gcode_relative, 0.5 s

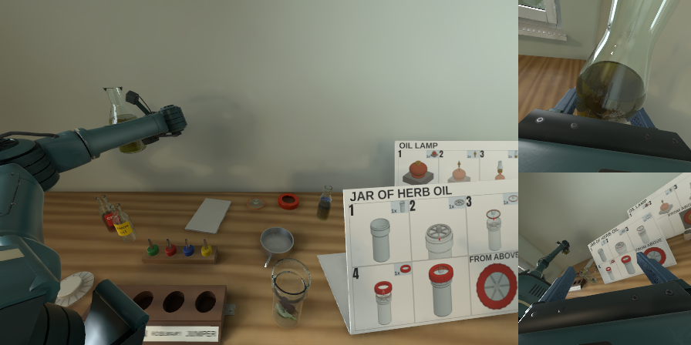R 326 -409 310, 60 80 -7, 72 -57 -39, 110. L 407 705 294, -21 93 -31, 98 21 -1, 73. Base. Head 30 30. Camera 108 46 498, 75 43 -50, 50 -87 0

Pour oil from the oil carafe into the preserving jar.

T2 G91 G1 X0.0 Y0.0 Z0.0 A0.0 B0.0 C0.0 S63.1
M100 (base) -9.8 -20.1 2.6
